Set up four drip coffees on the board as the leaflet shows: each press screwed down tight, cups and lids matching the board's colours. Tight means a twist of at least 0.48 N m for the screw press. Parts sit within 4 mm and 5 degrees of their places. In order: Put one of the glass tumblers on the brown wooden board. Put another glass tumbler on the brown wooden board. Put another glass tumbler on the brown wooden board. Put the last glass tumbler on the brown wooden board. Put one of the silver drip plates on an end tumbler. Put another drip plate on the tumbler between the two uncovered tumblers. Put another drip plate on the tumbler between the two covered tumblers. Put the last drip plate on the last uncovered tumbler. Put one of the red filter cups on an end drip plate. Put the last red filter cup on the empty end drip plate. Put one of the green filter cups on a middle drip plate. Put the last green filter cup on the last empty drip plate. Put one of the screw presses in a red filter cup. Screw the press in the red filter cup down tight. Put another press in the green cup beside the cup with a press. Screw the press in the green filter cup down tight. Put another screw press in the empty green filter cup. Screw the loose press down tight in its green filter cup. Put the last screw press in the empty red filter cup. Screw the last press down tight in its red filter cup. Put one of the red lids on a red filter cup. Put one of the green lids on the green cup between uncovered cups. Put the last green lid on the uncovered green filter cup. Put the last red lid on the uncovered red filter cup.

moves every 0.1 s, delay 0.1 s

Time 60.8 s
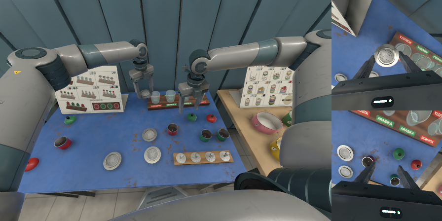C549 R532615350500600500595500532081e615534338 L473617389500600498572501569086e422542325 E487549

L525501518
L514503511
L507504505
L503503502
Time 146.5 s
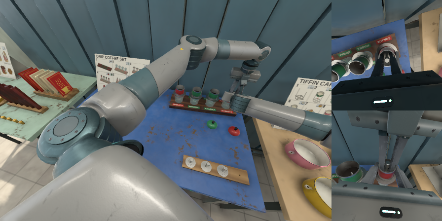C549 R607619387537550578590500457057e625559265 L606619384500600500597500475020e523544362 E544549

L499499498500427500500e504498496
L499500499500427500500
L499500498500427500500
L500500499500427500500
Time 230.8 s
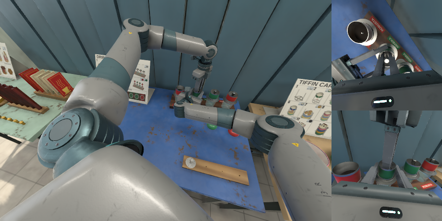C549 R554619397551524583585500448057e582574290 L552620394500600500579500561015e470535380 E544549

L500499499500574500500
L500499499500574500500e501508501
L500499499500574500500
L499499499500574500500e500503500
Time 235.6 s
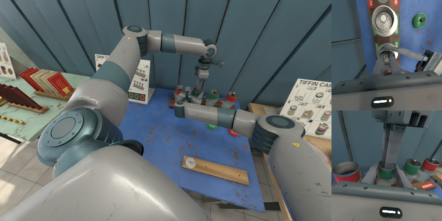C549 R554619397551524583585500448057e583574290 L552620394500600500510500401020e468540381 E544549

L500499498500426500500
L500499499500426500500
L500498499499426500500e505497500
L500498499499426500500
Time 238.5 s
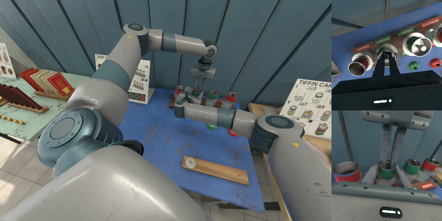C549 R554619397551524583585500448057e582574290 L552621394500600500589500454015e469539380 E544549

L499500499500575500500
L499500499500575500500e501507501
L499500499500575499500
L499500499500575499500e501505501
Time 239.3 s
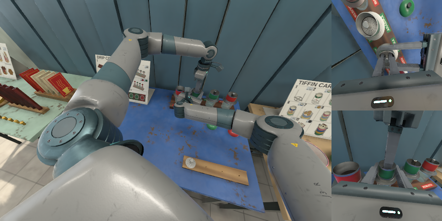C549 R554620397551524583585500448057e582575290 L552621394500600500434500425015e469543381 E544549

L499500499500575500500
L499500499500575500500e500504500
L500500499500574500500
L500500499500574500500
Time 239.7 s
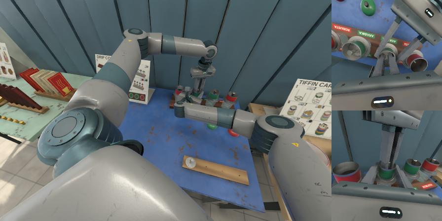C549 R554619397551524583585500448057e582574290 L552621394500600500400500491015e469543381 E544549

L500500499500575500500e500504500
L499500500500575500500
L499500500500575500500
L499500499500562500500
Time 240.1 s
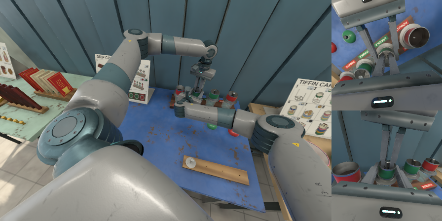C549 R555619397551524583585500448057e583574290 L552620394500600500435500576015e469543381 E544549

L500500499500539500500
hold
L500500499
hold
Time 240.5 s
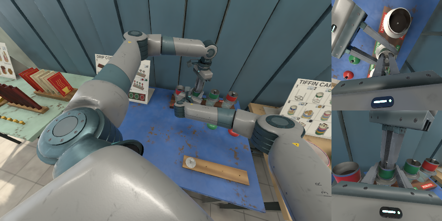C549 R555619397551524583585500448057e583574290 L552620394500600500474500597015e469544381 E544549

hold
L500500499500500500510
L500500499500500500505
hold
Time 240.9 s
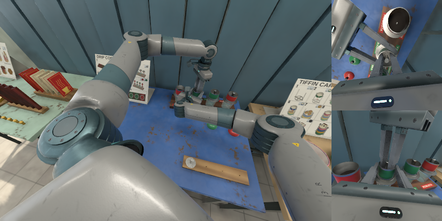C549 R554619397551524583585500448057e583574290 L552620394500600500474500597024e469545381 E544549

hold
L500498498500497500500e503499500
L500497498500477500500e503497500
L500495498500454500500
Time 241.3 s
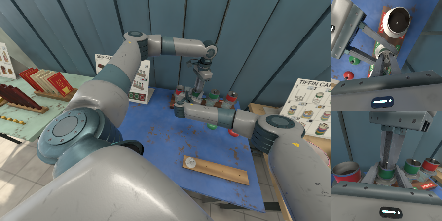C549 R554619397551524583585500448057e583574290 L552621394500600500473500596020e469545381 E544549

L499496499500436500500e503497500
L499497499500429500500e501496499
L500498499501427500500
L500498499501427500500
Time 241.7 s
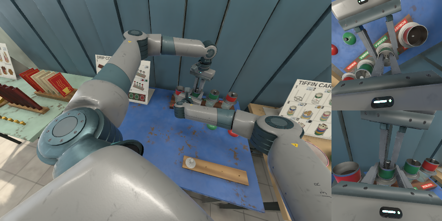C549 R554619397551524583585500448057e582574290 L552620394500600499417500556020e469543381 E544549

L501498498500427500500e504499500
L500499498500427500500
L499500498500427500500
L499501498500427500500e504499500
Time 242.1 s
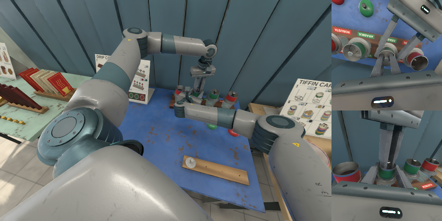C549 R554619397551524583585500448057e583574290 L552620394500600500403500475020e468542381 E544549

L500501499500440500500
L500500499500462500500
L500499499500483500480
hold
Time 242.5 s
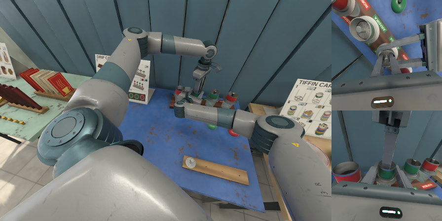C549 R554619397551524583585500448057e582574290 L552621394500600500436500423020e469542381 E544549

hold
R500499498500500500500
L500502498500512500500
L499507498500533500500
L499513498500553500500e504510501
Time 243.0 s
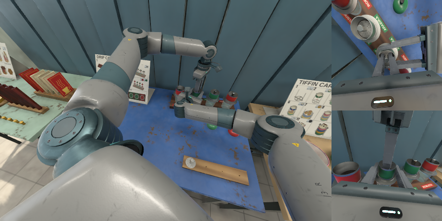C549 R554619397551524583585500448057e583574290 L552621394500600500436500423015e469542381 E544549

L498519498500564500500e504512501
L498524498500568501500e503512500
Re500499501 L497526498500569501500e502515501
L497528499500567501500e502517501
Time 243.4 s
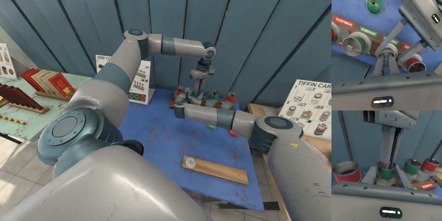C549 R555619398551524583585500448057e583575291 L553621395501600500401501486015e470543382 E544549

R500498500 L497528499500562501500e499515501
L497528499500555501500e501515501
L497528499500548500500e500515501
L497528499500542500500e500515501
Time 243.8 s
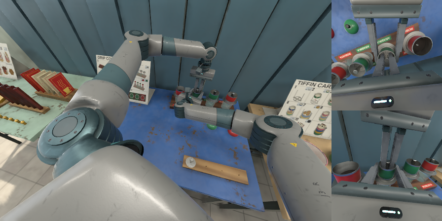C549 R555620398551524583585500448057e582575292 L553622395500600500411500546015e470544382 E544549

L496528499500537500500e499514501
L496528499500529501500
hold
hold
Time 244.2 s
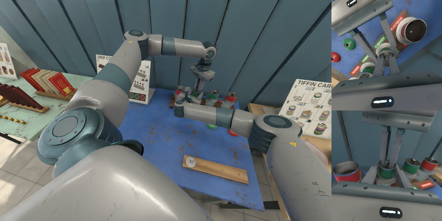C549 R555619398552525582585500447057e582574293 L553621395501600500438500579015e470544383 E544549

L496528499500505501500
hold
hold
L496528499500507501500
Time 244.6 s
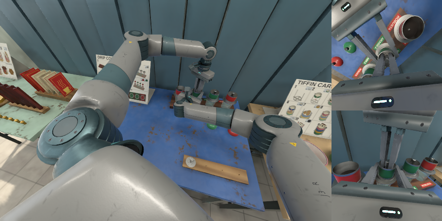C549 R555619398552525582584500447057e582574292 L553621395501600500441500581015e470544383 E544549

L496528499500512501500
L496528499500516501500
L496528499500517501500
L496529499500514501500
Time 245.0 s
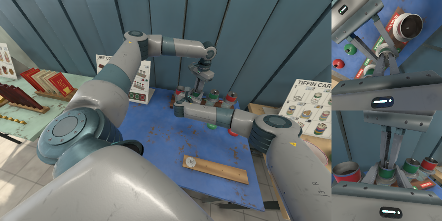C549 R555619398552525582584500446057e582574292 L553621395501600500447501585015e469545383 E544549

hold
hold
hold
hold
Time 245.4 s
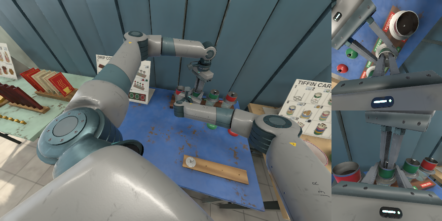C549 R555619398552525582584500446057e582574293 L553621395501600500456500590015e469545383 E544549

L497520499
L498512500
L498506500
L499502499
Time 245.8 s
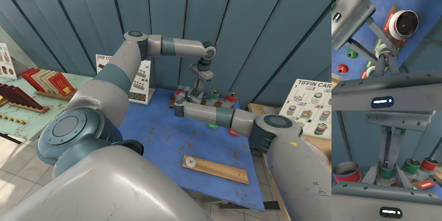C549 R555619398552525582585500447057e582574292 L553621395501600500457501590015e469545382 E544549

L499501498
R500499499501498499523 L499500498500502501510
L499501497500501501505
R500499498 L499501497
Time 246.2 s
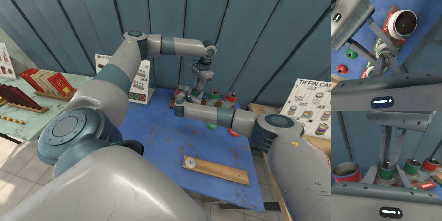C549 R554619397551524582585500447075e582574291 L552621394501600500457501590025e468544381 E544549

hold
hold
L499501498500501500500
R499500497
R497498493
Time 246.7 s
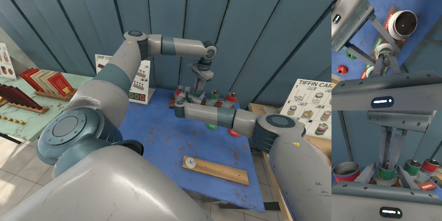C549 R554619397550524583586500448080e582573291 L552621394500600500457500591020e468544381 E544549

R493496486
R486492475
R480490467e502498500
R480490468e501497500 Le503499499
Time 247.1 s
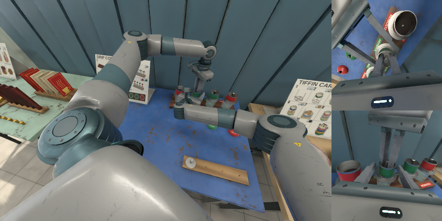C549 R552618392550524583586500449080e584573290 L552621394500600500458500591020e468545381 E544549

R486492474e501498500
R496493481500501500500e504497499
R507492483500502500500
R521487479500504500500
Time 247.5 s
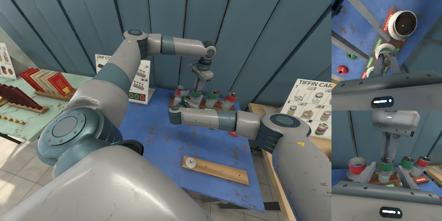C549 R547615384550524583586500448080e585572290 L552621394500600500458500591020e468544381 E544549

R532481471500505500500e530490489 L500499499
R544475462500506500500e540486484 L500494499
R551471456501507500500e548480479 L500485499
R556470452501507500500e550480475 L500469498
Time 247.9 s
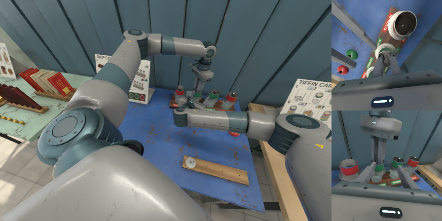C549 R556610376554525581583500445080e593569287 L552621394500600500458500591020e468543381 E544549

R557468451501508500500e548480473 L500456496
R557469450500508500500e547481470 L497454488500499500500
R557470451500508500500e546482467 L492460477500497500500
R553473454500508500500e543482467 L486469460500495500500
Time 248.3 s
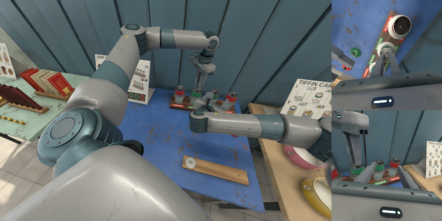C549 R577599359560524576578500438080e614560276 L552608392500600500458500591020e466536380 E544549

R548477459500507499500e538485468 L481476446500494500500
R535484468500505499500e526490476 L478484438500493501500
R525491478500504499500e519494482 L478493438500493501500
R513497488 L482505450
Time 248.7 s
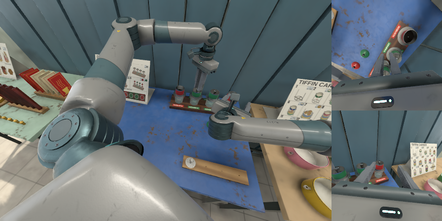C549 R591592348565524572574500433080e623556268 L547601378501600501452500588020e461533380 E544549

L488517466499496500500
R502500497 L494531481
L497540491
L499537496
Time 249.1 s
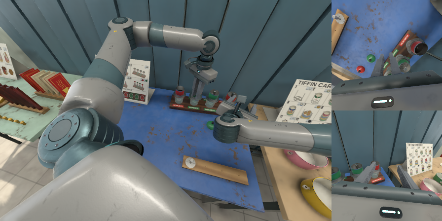C549 R594592345566524571573500432080e625556266 L542605365501600501448500585020e458534380 E544549

L500528498
L500515498
L500507498
hold
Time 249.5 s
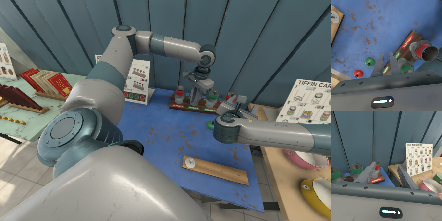C549 R594592345566524571573500432080e625556266 L542616365500600500447500585020e459540381 E544549

hold
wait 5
L501498498
hold
hold
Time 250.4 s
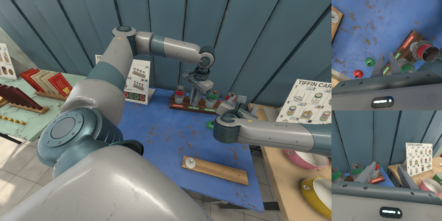C549 R594592345566524571573500432080e625556266 L542617364500600500447500585020e459540381 E544549

L500499499
hold
B500500501
B499503508
B498508521
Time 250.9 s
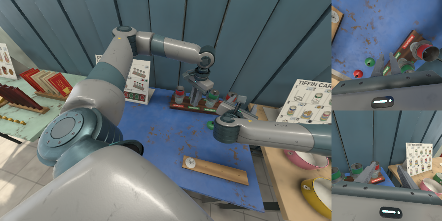C549 R594592345566524571573500432080e625556266 L542617365500600500447500585020e458540381 E544549

B496514536
L497499500500500500500 B494520550
B492525561
B491528570
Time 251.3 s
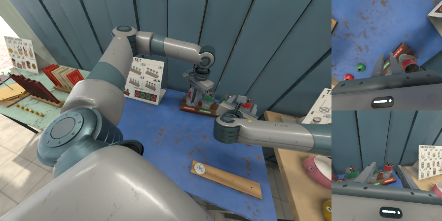C549 R594592345566524571573500432080e627556262 L542617365500600500447500585020e463540381 E544549

B490529575
B490530577
B491529576
B491527571
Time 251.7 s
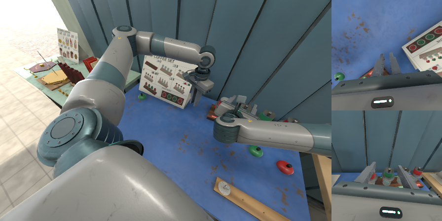C549 R594592345567524571573499432080e628556261 L542617364500600500447500585020e465540381 E544549

B492524563
B494520552
B496515539
B497509523
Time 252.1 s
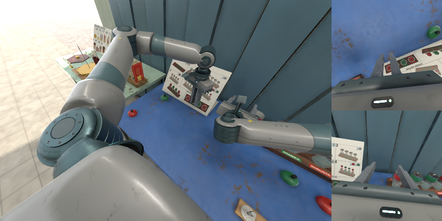C549 R594592344567524571573499431080e628556263 L543617364500600500447500585020e463540381 E544549

hold
hold
hold
hold
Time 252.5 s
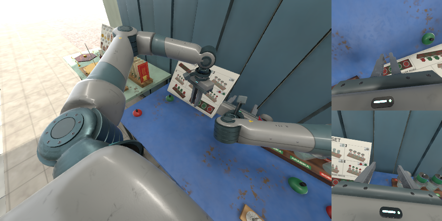C549 R594592345567524571573500431080e625556266 L542616364500600500448500585020e459540381 E544549

hold
hold
hold
hold
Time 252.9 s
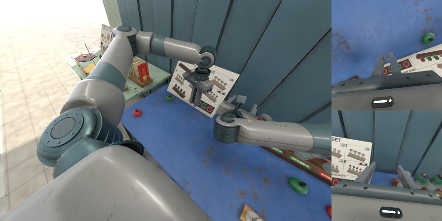C549 R594592345567524571573499432080e625556266 L542617364500600500447500585020e459540381 E544549

E499500
E486500
E459500
E424500
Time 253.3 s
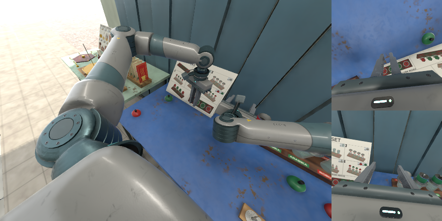C549 R588592349563524574576500435080e623556272 L536617366500600500443500582020e452540379 E542549

E396500
E383500
E391500
E417500
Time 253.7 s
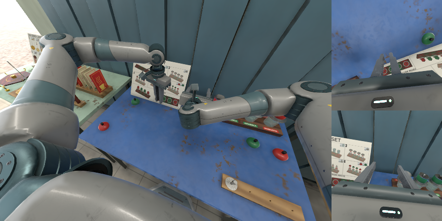C549 R538592373531524592595500468080e599556314 L483617369500600500417500555020e400540350 E520549

hold
hold
hold
hold
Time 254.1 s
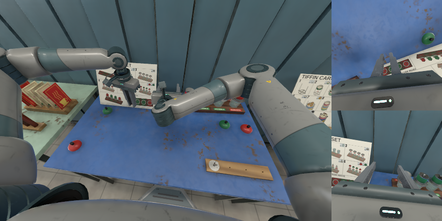C549 R506592377510524597599500490080e579556333 L453617361500600500407500536020e377540324 E507549

hold
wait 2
L502496498500496500515
L504491497500490500500
L508482494500479500500
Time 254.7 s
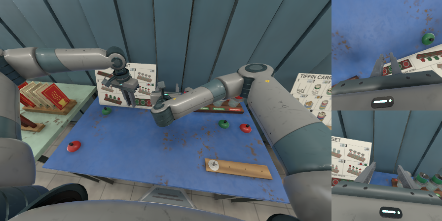C549 R505592377510524597600500490080e578556334 L452616361500600500406500533034e376540324 E507549

L513474492500469500500
L517466489500458500500
L520461487500451500500e513475505
L520458486500446500500e514471504
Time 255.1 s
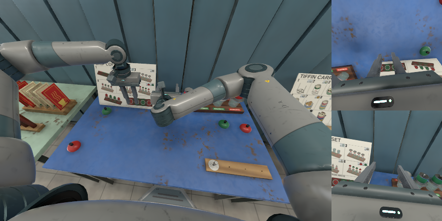C549 R505592377510524597600500490080e578556334 L456608358500600500400500497035e378537324 E507549

L521457486500446500500e516469504
L519460487500449500500e515472503
L517465489500455500500e515476503
L513475491499466500500e512481502
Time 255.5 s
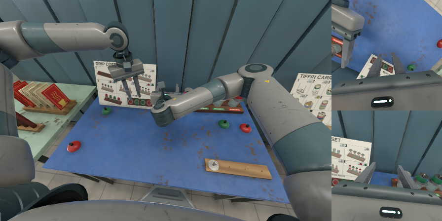C549 R505592377510524597600500490080e578556334 L463594354500600501420501441035e382527325 E507549

L509483493499477500500
L505491496499487500500
hold
hold
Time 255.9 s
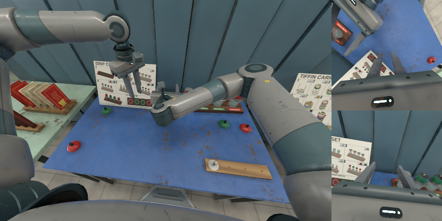C549 R505592377510524597600500490080e578556334 L465589353500600500439500421035e385521325 E507549

hold
hold
R507496498500501500500
R515491498500502500500
R530483497500504500500
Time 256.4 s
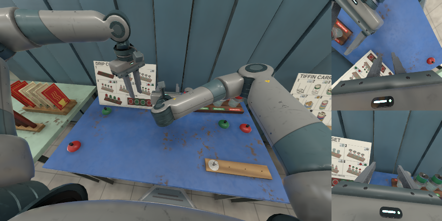C549 R506592377510524597599499490080e578556334 L465589353500600500439500421035e385521325 E507549

R544476496500506500500e534484494
R559469494500508500500e543468490
R568463493501509500500e549454486
R573460493501510500500e552449480
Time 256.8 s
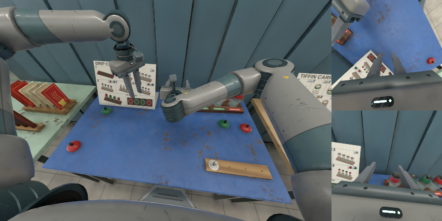C549 R524583376517524595598499482080e592547331 L465589353500600500439500421035e385521325 E507549

R574460493500510500500e555456475
R575461493500511500500e558467471
R576461493500511500500e560471466 L501498499
R576462492500511500500e560475462
